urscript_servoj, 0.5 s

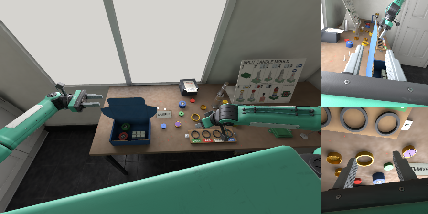R joints 55 77 -90 131 42 -54 56, 429 -324 93, 36 12 -92, -22 97 4, 64. L joints 49 48 -61 76 158 -77 80, 593 200 234, -19 -98 0, -98 19 0, 40. Torso joints 724. Base. Head -12 52. Camera 128 -16 708, 60 -13 -79, -21 -98 0
servoj([0.9574, 1.3486, -1.5749, 2.2861, 0.7328, -0.9352, 0.9701]) # right
rq_move(106) # right
servoj([0.8542, 0.8328, -1.0705, 1.3291, 2.7510, -1.3512, 1.3944]) # left
rq_move(162) # left
set_torso([0.724])
set_base([0.000, 0.000, 0.0000])
set_head([-0.2111, 0.9074])

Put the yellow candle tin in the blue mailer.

servoj([0.9057, 1.5230, -1.5330, 2.2025, 0.7776, -0.8882, 1.1521]) # right
rq_move(99) # right
set_base([0.000, 0.000, -0.0001])
set_head([-0.2100, 0.9073])
